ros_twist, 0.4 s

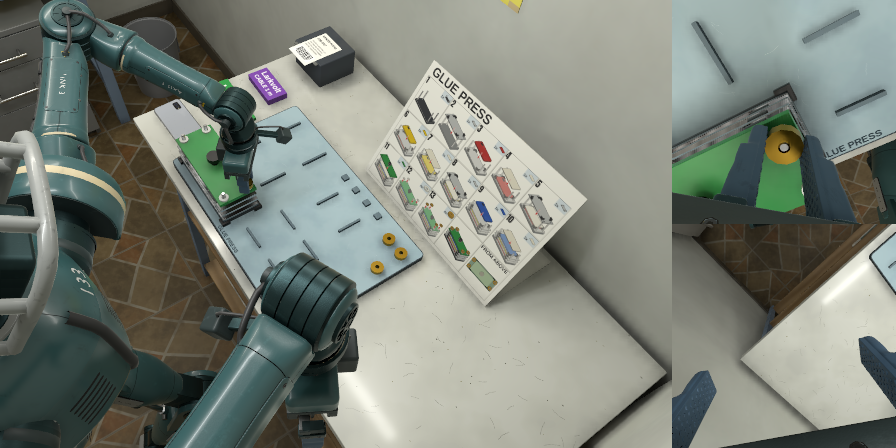R 404 -102 437, 0 0 -100, 0 100 0, 110. L 299 435 106, 0 0 -100, -18 -98 0, 27. Base. Camera 393 -297 1054, 7 54 -84, 100 -8 4

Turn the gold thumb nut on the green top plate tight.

right_twist: {linear: {x: 0.000, y: 0.000, z: 0.000}, angular: {x: 0.00, y: 0.00, z: 0.00}}
right_gripper: {position: 0.110}
left_twist: {linear: {x: 0.000, y: 0.001, z: 0.000}, angular: {x: 0.02, y: -0.01, z: -2.04}}
left_gripper: {position: 0.020}
cmd_vel: {linear: {x: 0.000, y: 0.000}, angular: {z: 0.000}}
